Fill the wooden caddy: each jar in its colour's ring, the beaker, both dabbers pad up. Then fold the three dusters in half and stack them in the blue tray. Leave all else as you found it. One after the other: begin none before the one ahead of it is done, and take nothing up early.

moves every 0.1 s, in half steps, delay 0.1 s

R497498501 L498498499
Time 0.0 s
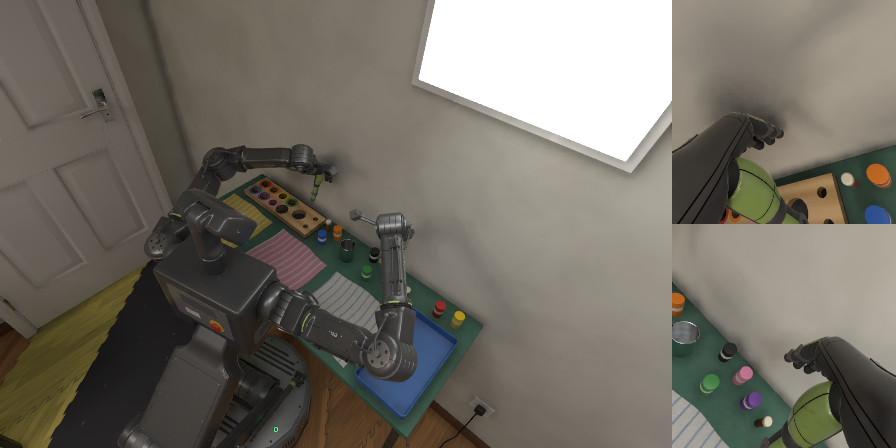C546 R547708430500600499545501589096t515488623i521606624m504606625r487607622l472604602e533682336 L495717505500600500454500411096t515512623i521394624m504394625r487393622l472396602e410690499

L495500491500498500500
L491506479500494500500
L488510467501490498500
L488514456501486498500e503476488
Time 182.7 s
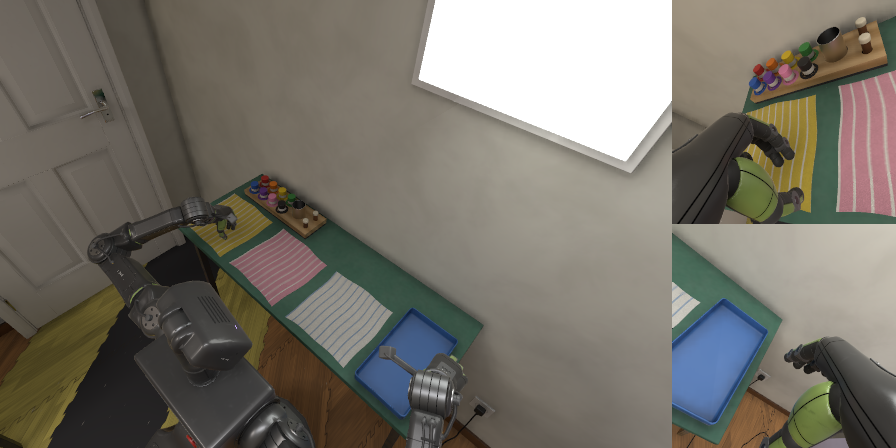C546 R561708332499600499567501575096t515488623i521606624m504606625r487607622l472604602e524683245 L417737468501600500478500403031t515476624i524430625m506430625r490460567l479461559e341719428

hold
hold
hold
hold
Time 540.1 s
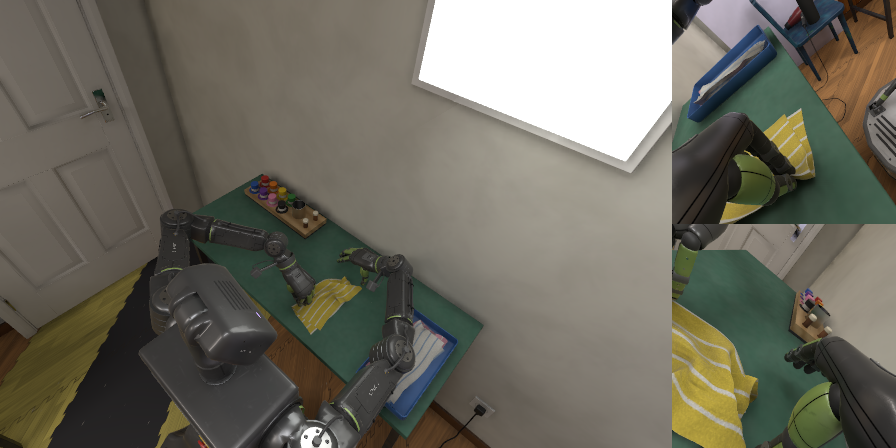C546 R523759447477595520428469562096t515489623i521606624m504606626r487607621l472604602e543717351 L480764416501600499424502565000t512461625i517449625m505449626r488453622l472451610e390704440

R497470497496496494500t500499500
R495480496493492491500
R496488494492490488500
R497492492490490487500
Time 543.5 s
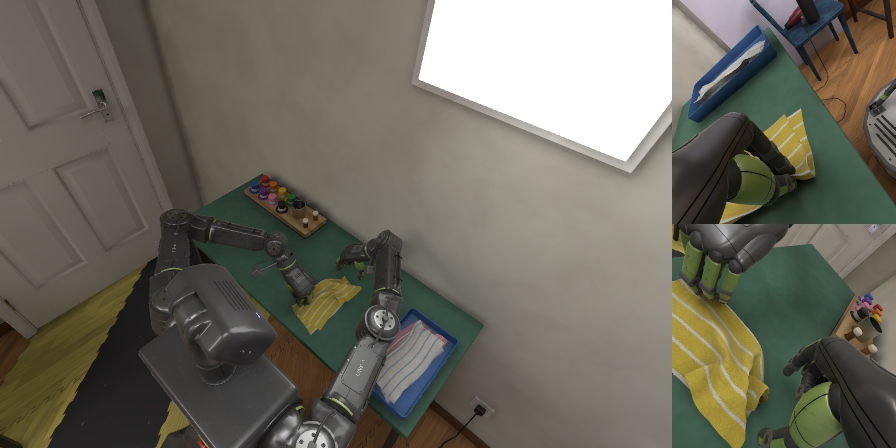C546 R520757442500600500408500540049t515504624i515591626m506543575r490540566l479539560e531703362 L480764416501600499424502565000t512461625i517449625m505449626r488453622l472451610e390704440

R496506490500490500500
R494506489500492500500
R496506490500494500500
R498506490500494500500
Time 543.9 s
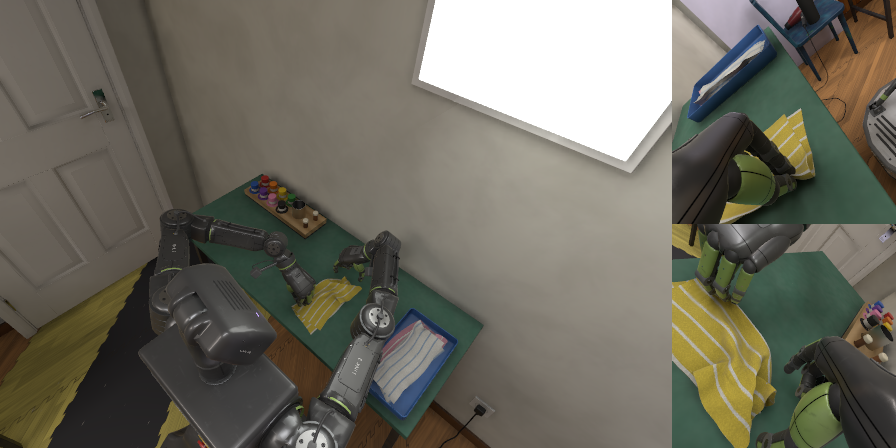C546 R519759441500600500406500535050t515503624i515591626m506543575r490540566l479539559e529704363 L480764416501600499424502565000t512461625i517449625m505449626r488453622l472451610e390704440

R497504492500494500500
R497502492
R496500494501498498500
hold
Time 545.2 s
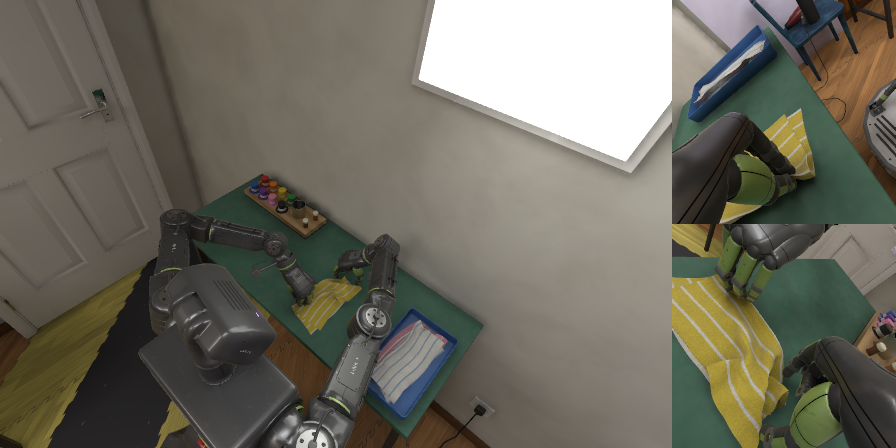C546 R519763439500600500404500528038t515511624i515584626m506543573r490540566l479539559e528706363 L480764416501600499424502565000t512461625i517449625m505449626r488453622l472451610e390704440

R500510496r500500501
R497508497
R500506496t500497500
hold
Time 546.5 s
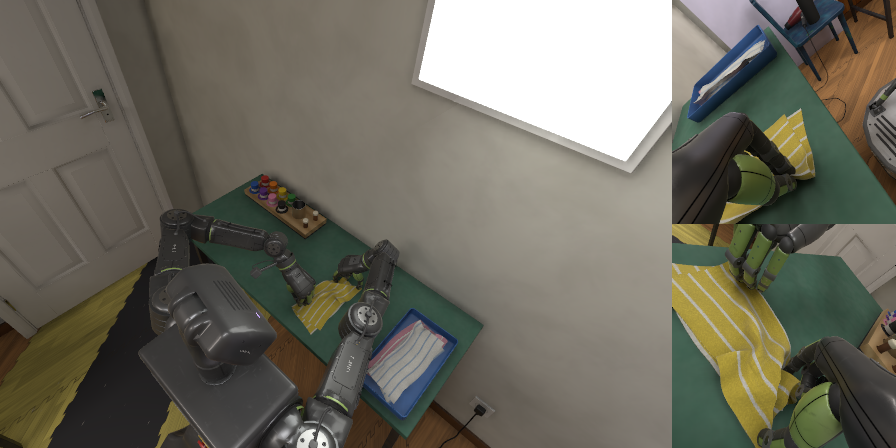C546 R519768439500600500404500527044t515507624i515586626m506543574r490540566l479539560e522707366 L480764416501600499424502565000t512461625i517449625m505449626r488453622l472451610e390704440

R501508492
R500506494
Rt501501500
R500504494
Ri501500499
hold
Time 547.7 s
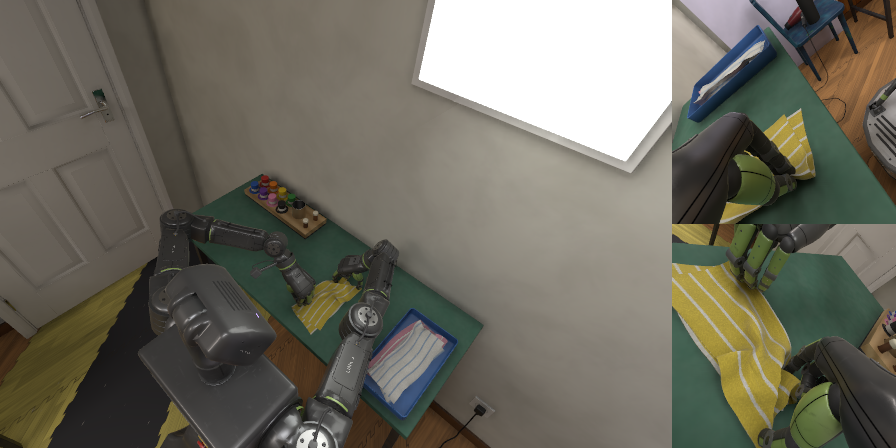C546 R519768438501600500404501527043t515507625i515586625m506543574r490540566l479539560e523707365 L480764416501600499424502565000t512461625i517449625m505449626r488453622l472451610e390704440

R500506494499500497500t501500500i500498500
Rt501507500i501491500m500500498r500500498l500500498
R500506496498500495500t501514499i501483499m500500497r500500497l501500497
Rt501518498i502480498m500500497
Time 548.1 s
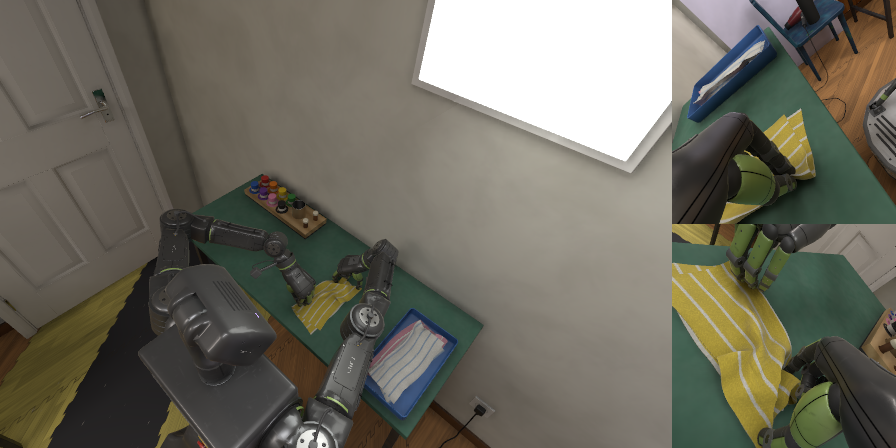C546 R519768438501600500404501527040t515510625i515585625m506544573r490540565l479539559e523707365 L480764416501600499424502565000t512461625i517449625m505449626r488453622l472451610e390704440

Rt500511499i501484499m500500497r500500497l501501497
Rt500506499i501489499m500500497r500500497
Rt499501500i500493500m500500497l500500498
Rt500499500i500495500m500500497r500500497l500500498
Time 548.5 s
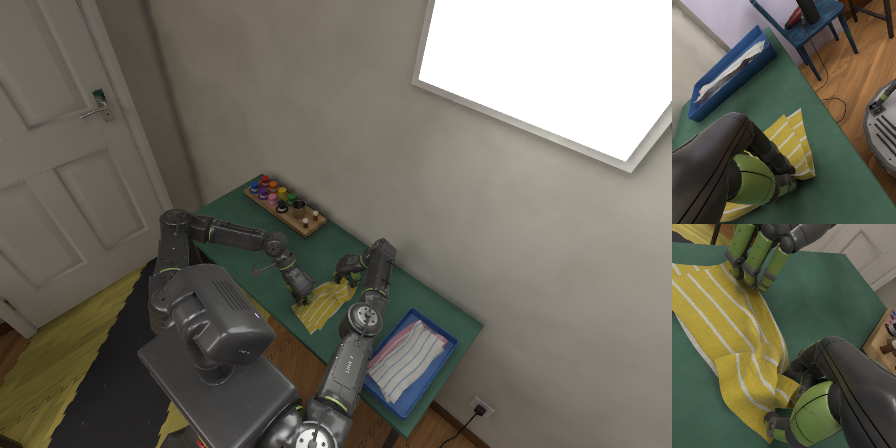C546 R518768439502600499404502527020t516524623i515574625m506544569r491540561l479540555e523707366 L480764416501600499424502565000t512461625i517449625m505449626r488453622l472451610e390704440

Rm500500497r499501498
Rm500500499l500501499
Rt500498501i500496500m500500501r499501501l500500501
R505506493499502497500m500500502
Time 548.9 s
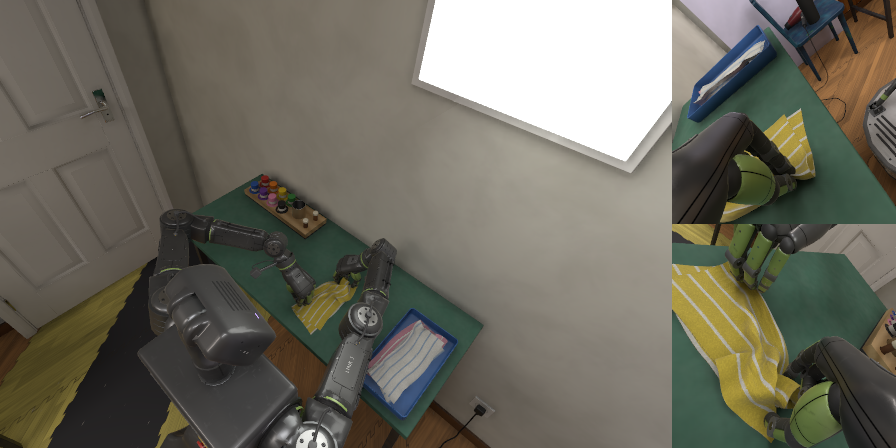C546 R518768439502600499404502527022t515522624i515574625m506544567r490541560l479540554e523707366 L480764416501600499424502565000t512461625i517449625m505449626r488453622l472451610e390704440

R504506495499506497500t500497500i500498500m500500503r500500502l500500502
R503506497499510497500t500496500i500502500m500500505r500499503l501499502
R503506497501512498500t500494500i500505500m500500506r501498503l501498503
R504506500500510500500t500494500i500506500r500499503l501499503
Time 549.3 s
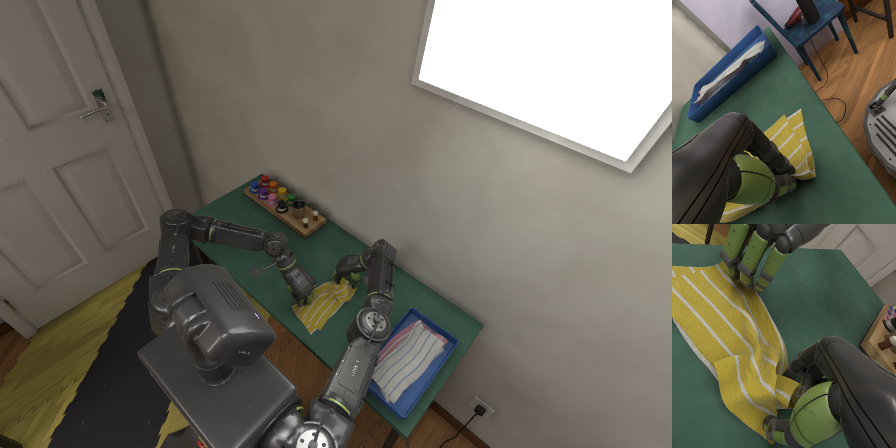C546 R519768438502600499406502533028t515517624i516575625m506543573r490539563l479538557e530709362 L480764416501600499424502565000t512461625i517449625m505449626r488453622l472451610e390704440

R502504501500508500500t500494500i499508500r500500502l500500502
R499504502500506500500t500495500i499509500
R500506500501506498500t500495500i499511500r500501501l500501501
R500506500501506498500t500496500i499511500r500501501
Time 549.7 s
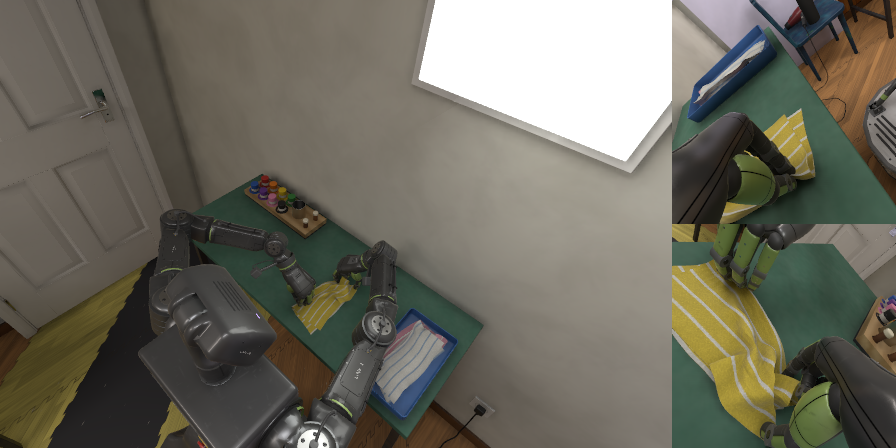C546 R519768439501600499407501536034t515512624i516579625m506544574r490540565l479539559e532710361 L480764416501600499424502565000t512461625i517449625m505449626r488453622l472451610e390704440

R500504500499506497500t500494500i499514500l500500501
R497506501498506499500t499495500i498514500
R497506503t500494500i498516499
R497504501501504498500t500495500i499515499
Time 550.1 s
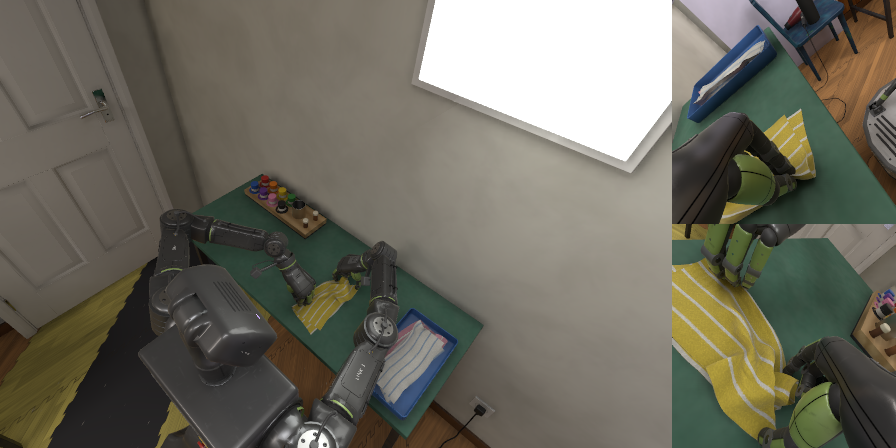C546 R519768440501600499408501540046t515506624i515590625m506544574r490540566l478539560e531710361 L480764416501600499424502565000t512461625i517449625m505449626r488453622l472451610e390704440

R497504501501504498500t500494500i499516498
R498504499t499492500i499513498
R498504499498504499500t499492500i500508498
R503504499t499491499i500498501
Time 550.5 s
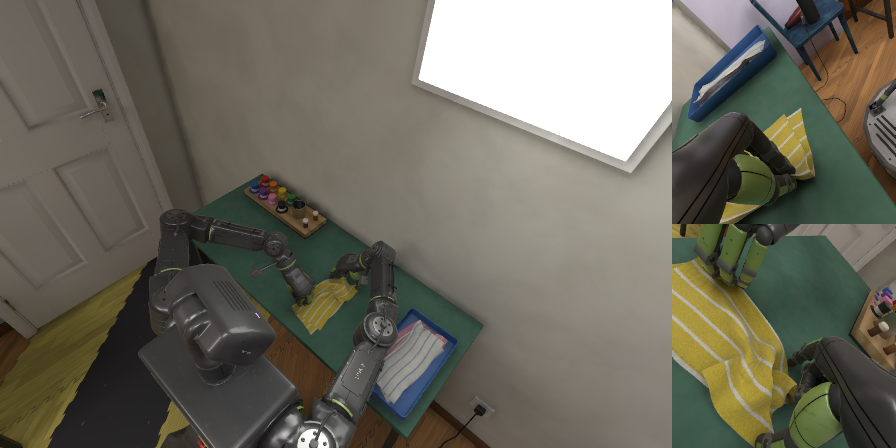C546 R518768441502600499409502542059t515501625i514604623m506544574r490540566l478539560e531710361 L480764416501600499424502565000t512461625i517449625m505449626r488453622l472451610e389704440

R504504500500504500500t499492499i501493502
Rt499489498i501495502
R503504497502502501500t499490498
R503504497502502501500t499490497i500501500
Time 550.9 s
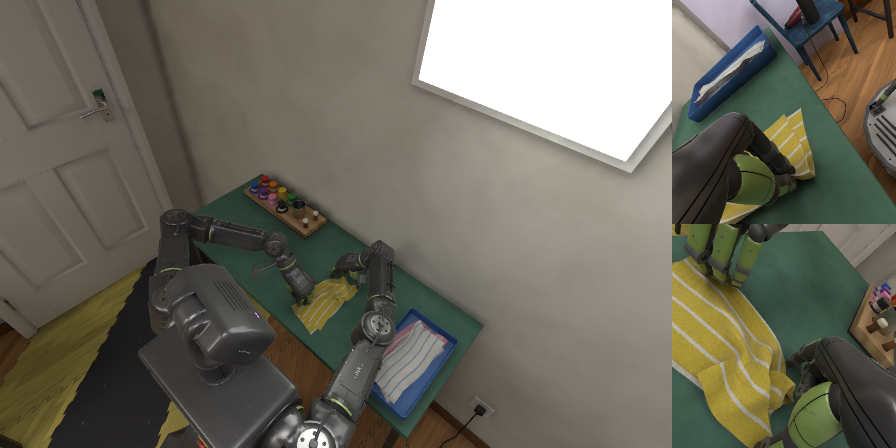C546 R518768441502600499410502543066t515492624i515600625m506544574r490540566l478539560e531710361 L480764416501600499424502565000t512461625i517449625m505449626r488453622l472451610e390704440

R501506498500504500500t500493498i500501500
R500504500500504500500t500498500i500503499
Rt500502502i499504499
R499504502
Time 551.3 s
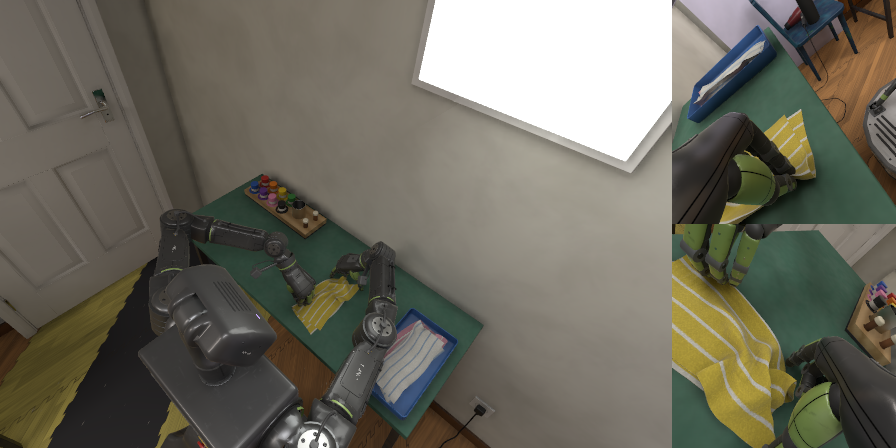C546 R518769442501600499411501545072t514486622i516602625m506544574r490540566l478539560e531710361 L480764416501600499424502565000t512461625i517449625m505449626r488453622l472451610e390704440

R497504501500502500500t500501501i498506498
R497504501501504498500t501500500i498506497
Ri498506497
Rt501502501
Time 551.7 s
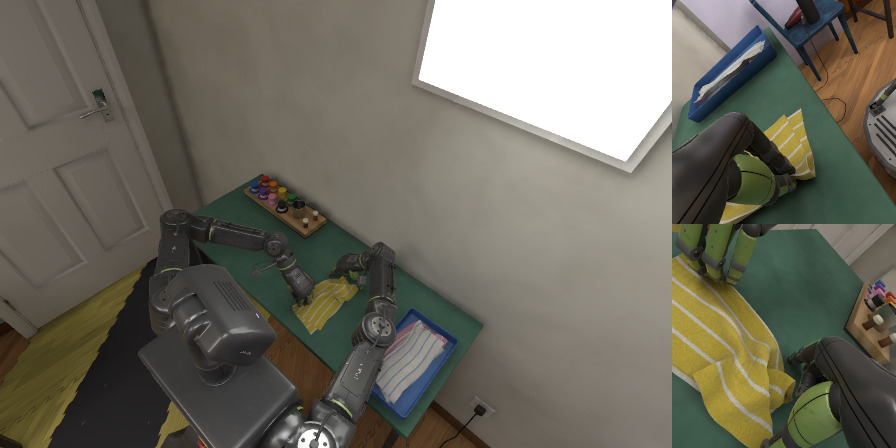C546 R518769442501600500411501546073t515486622i515604624m506544574r490540566l478539560e531711361 L480764416501600499424502565000t512461625i517449625m505449626r488453622l472451610e390704440

R501504498i499505497
Ri499506497
Rt500503501
hold
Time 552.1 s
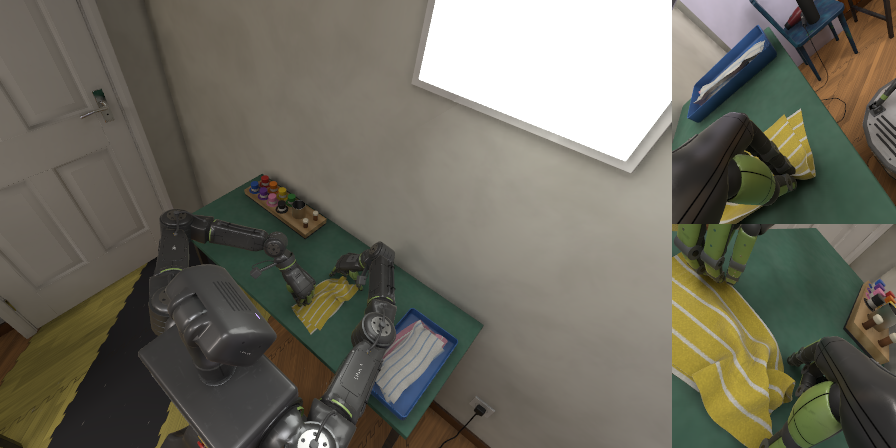C546 R518769442501600500411501546073t515486623i515605624m506544574r490540566l478539560e531711361 L480764416501600499424502565000t512461625i517449625m505449626r488453622l472451610e390704440

hold
R499502497t500504501 L498496499t505478491i502513495m500504497r500498500l500498500
R499498497i498506497 L497496501t504493496i503501499m499494499r500492500l498491501
R499494497 L497496501t503511499i502484501m499483500r499482500l499480501
R499490497 L497496501t503517499i502480500m500485500r500480500l500478500
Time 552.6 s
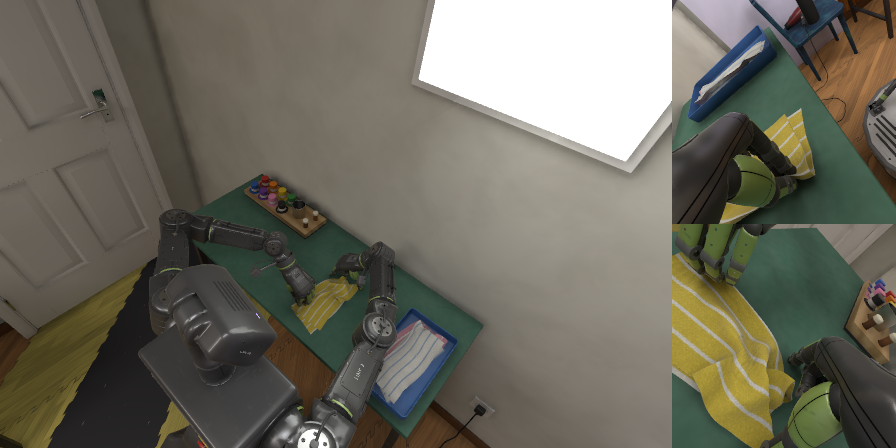C546 R518769442501600500411501546071t515489623i514606623m506544574r490540566l478539560e531711361 L480764416501600499424502565002t513462624i520447626m504443625r487445622l470442611e389704440

R501484498t500502501i500504498 L496494498t502520500i502478498m500486500r500487500l502486499
R502480496500500500500t500499500i501501500 L496494498t501511500i501488499m500492500r500490500l502493499
R500478496i501500500 Lt500503500i501496500l501496499
R500480496t500498499i501500500 L497496501
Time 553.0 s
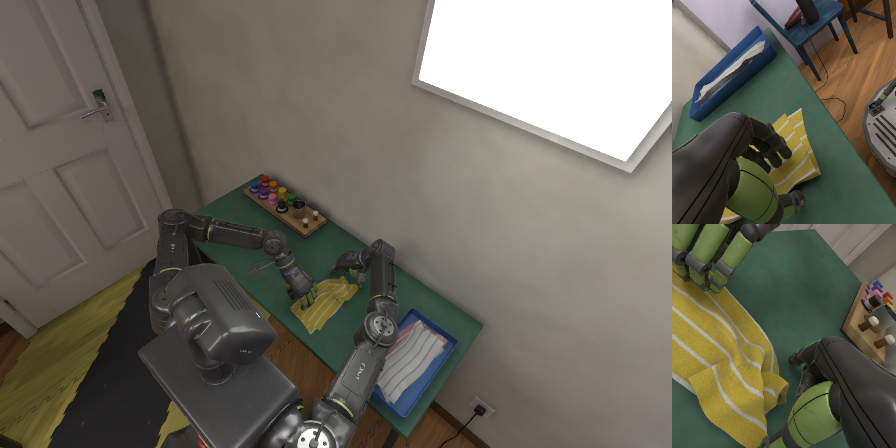C546 R518765442501600499411501546071t515489623i514606623m506544574r490540566l478539560e533709361 L479763417501600499424502565037t515480624i521427625m504428625r487428622l472426609e388704440

R500480496 L497496501i500501500
R499478497 L497496501
R499478497 L497496501
R500480496 L497494501
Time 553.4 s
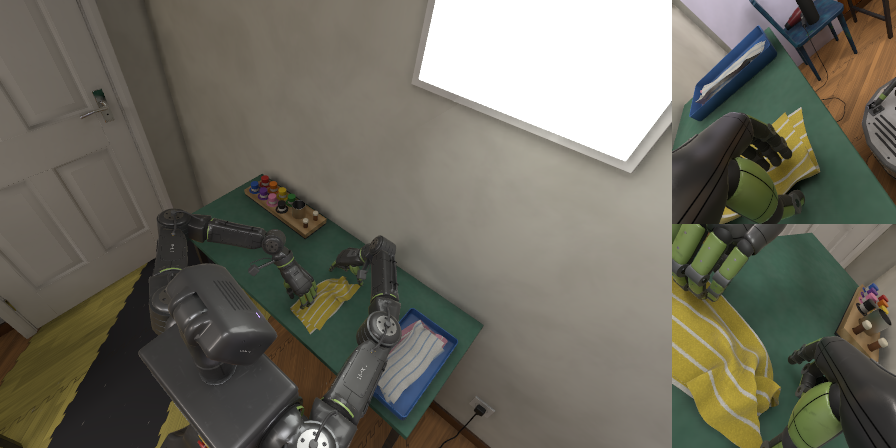C546 R518761443501600499411501546072t515488623i515606623m506544574r490540566l478539560e534707360 L478763417501600499424502565036t515479624i521428625m504428625r487427622l472425609e388703439

R500482496 L498488499
R500482496 L499482497
R500482496 L499476497
R502482496 L499472497
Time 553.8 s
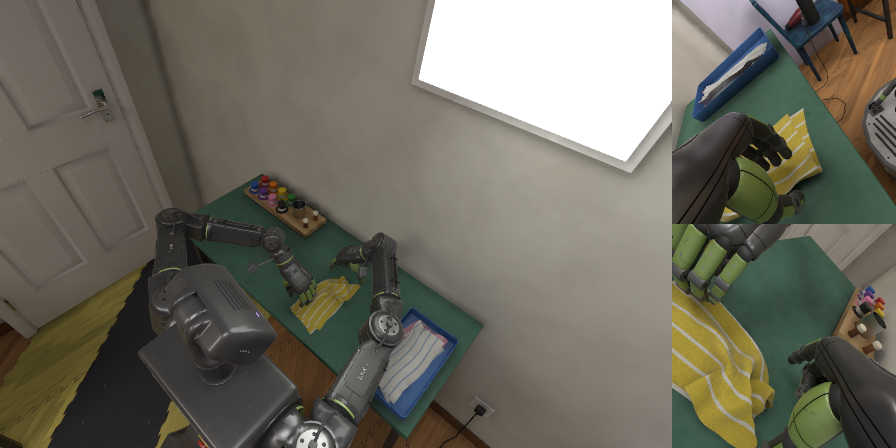C546 R518758442501600499411501546072t515488623i515606623m506544574r490540566l478539560e535706360 L478760418501600499424502565036t515479624i521428625m504428625r487427622l472425609e387702439

R499484497 L500470496
R499488497 L502472494
R499492497 L505474493
R500492496 L508476490
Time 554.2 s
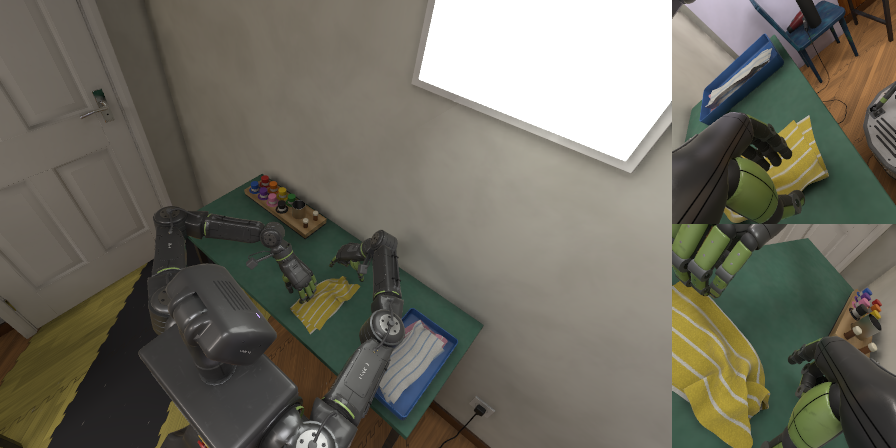C546 R518756442501600499411501546072t515488623i515606623m506544574r490540566l478539560e535705360 L478754417501600499424502565036t515479624i521428625m504428625r487427622l472425609e387701440

R500494496 L506484492
hold
hold
L501498498
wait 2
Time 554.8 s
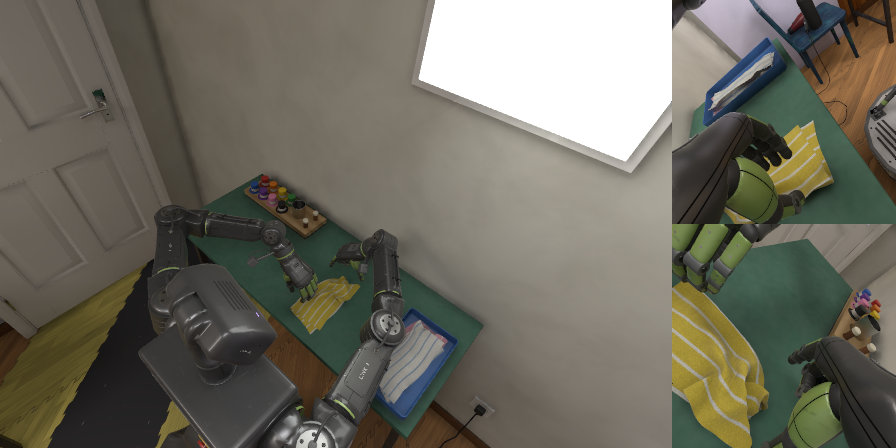C546 R518755442501600499411501546072t515488623i515606623m506544574r490540566l478539560e535705360 L479752416501600499424502565036t515479624i521428625m504428625r487427622l472425609e388700440

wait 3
Ri501500500m500500506r500499502
Ri503500500m499505524r499499519l501497507
Ri505500500m498530544r498513543l500503530
Ri505500501m498552542r497553552l496531547
Rm499551524r498567534l494565533
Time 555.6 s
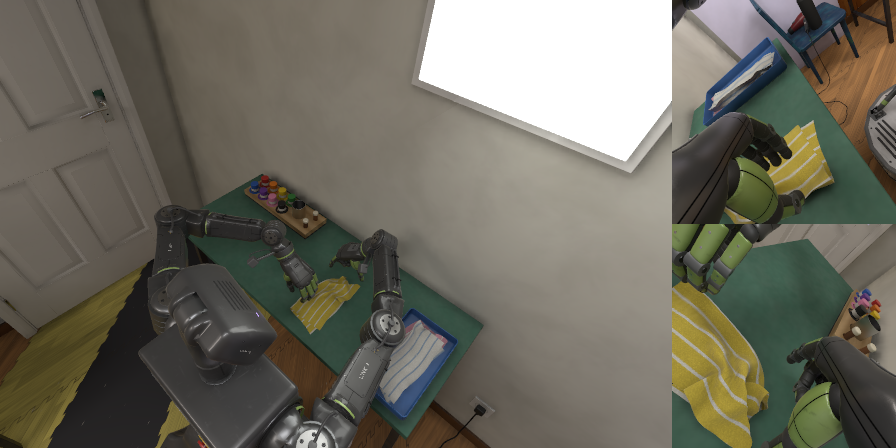C546 R518755442501600499411501546080t515488623i519606624m504558612r489544599l478536581e535705360 L479752416501600499424502565036t515479624i521428625m504428625r487427622l472425609e388700440

Rm500531507l494556513
Rm500517500r501519499l496532497
Rr500506499l499512495
hold
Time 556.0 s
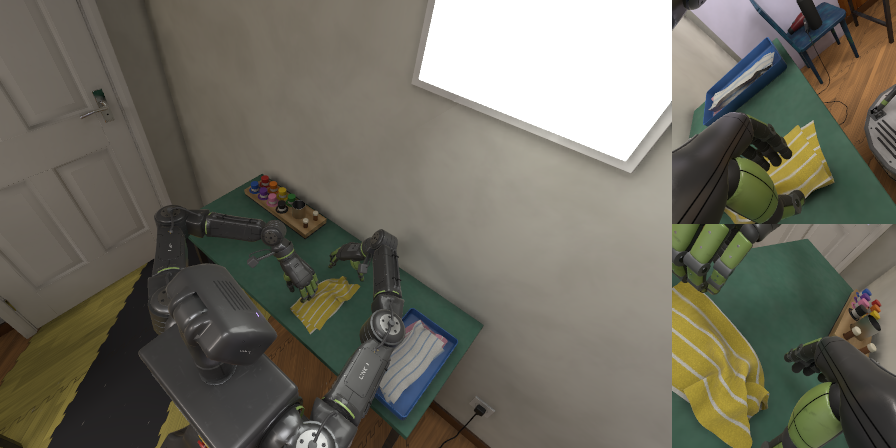C546 R518755442501600499411501546096t515488623i521606624m504604626r488604622l473599605e535705360 L479752416501600499424502565036t515479624i521428625m504428625r487427622l472425609e388700440

Rl499504498
Rl500501500
Rl500501500
hold
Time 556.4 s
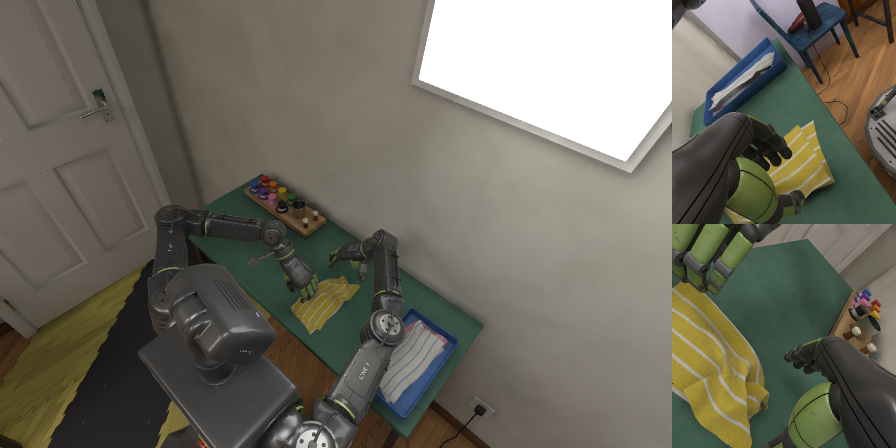C546 R518755442501600499411501546096t515488623i521606624m504606625r487606622l472604602e535705360 L479752416501600499424502565036t515479624i521428625m504428625r487427622l472425609e388700440

hold
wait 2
R502496494500502500500t500513502i500490501m500493500r500493500l500494503 L505496493t500499500r501501500l500501500
R503496493500504500500t500518502i500485501m500488500r500488500l500490505e510494496 L512496488t500494500i500503500m500501500
R506496492502504501500t500516501i500487500m500488500r500488500l500490505 L515496485t500499500i499500500m501500500
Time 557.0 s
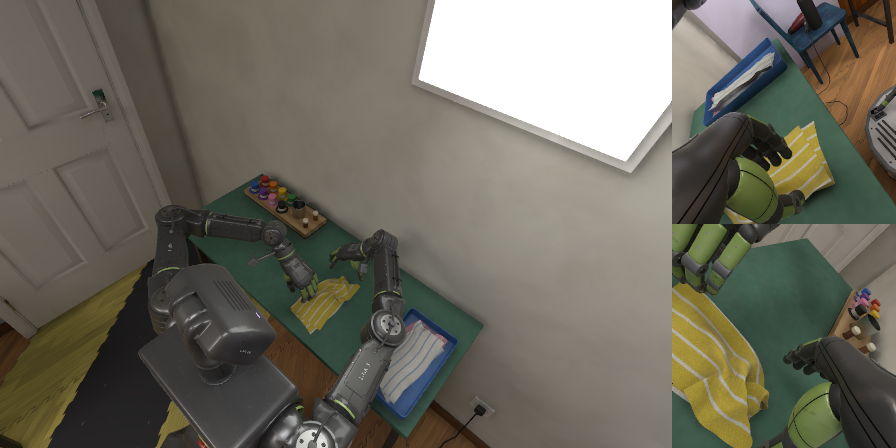C546 R518755442501600499412502548079t515501625i521593625m504597625r487597622l473595607e537704359 L481752415501600499424502565032t515476624i521429625m504428625r488428622l472425609e389700440

R508494490501506503500t500512500i500489500m500488500r500488500l500488503 L516496483i500501500m500501500
R507494490499506502500t500512500i500488500m500488500r500488500l500489502 L519494482i500499500e519496506
R507494490500506500500t500514500i500487500m500488500r500488500l500487500 L521494481e526496506
R507494488502506501500t500512500i500488500m500488500r500488500l500489500 L522496479e526498506
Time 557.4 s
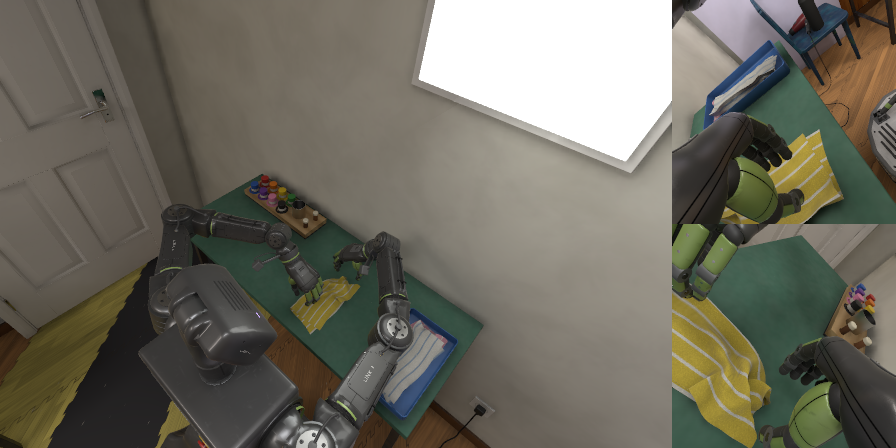C546 R520754440501600500415501552049t515517625i521578625m504583625r487582622l473579609e541704356 L485751412501600499424501565034t515478624i521428625m504429625r488428622l472425609e394700442

R510496487502508501500i500495500m500488500r500488500l500496500 L523498477e526498506
R512496488500508500500t500502500i500495500m500495500r500495500l500497500 L523500475
R512496488500508500500t500501500m500495500r500495500l500498500 L523502475
R512494488502508501500t500503500i500497500m500499500 L523504475502500501500
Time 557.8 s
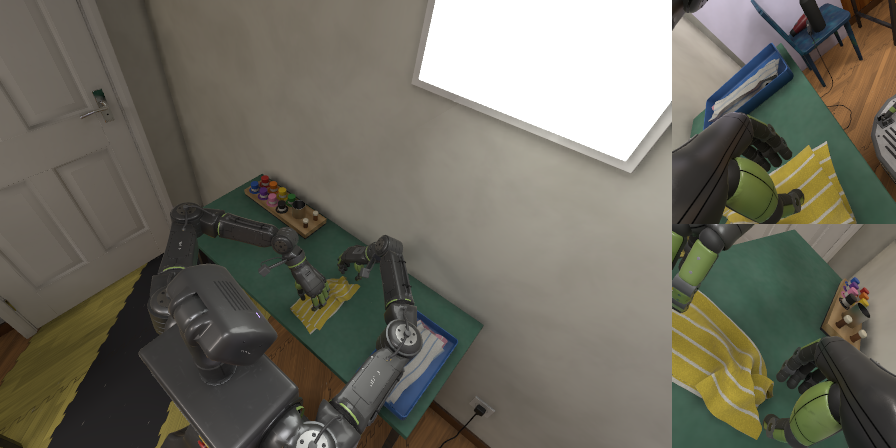C546 R522754438500600500417500556038t515521625i521572625m504574625r487574622l473575609e546705353 L489752408501600499424501565034t515478624i521428625m504429625r488428622l472425609e400700443

R510496487501508503500t501515497i500492499m500495499 L523504475
R513500486499508502500t500506499i500497500m500498500 L523504477
R513502486500506500500t500497500i500501500m500499500 L520504478
R512500488500506500500 L517502481
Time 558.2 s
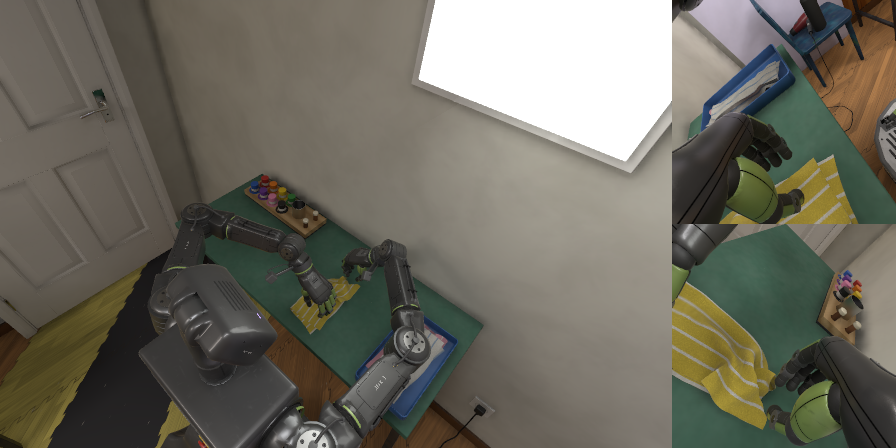C546 R525754436500600500421500561027t515528623i521568625m504571625r487572622l473574609e550706349 L494753403500600499424501565034t515478624i521428625m504429625r488428622l472425609e406701444

R509500489500506500500i500503500 L516502483
R509500489500506500500 L515502485502500501500
R507500490500504500500 L513502486
R508500492 L511500489
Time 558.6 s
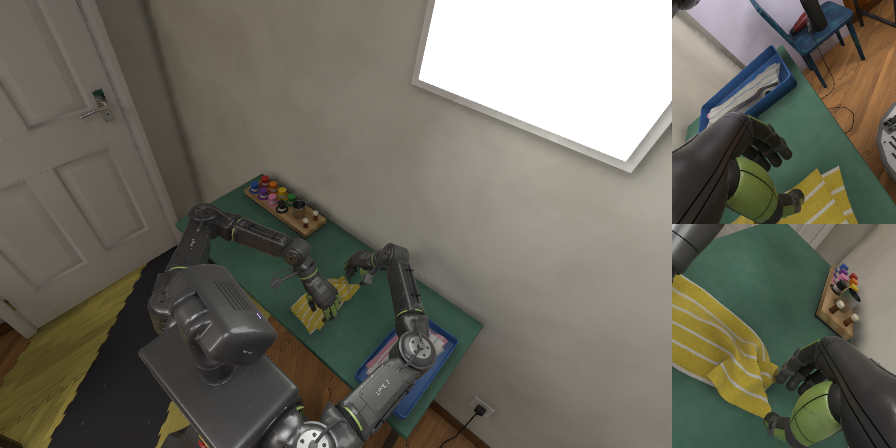C546 R527755434500600500423500564034t515523624i521571625m504571625r487572622l473574609e552706346 L498754400500600500424500565034t515478624i521428625m504429625r488428622l472425609e411701444

R505500493500502500500 L508500492
L502500494
L500498496
hold
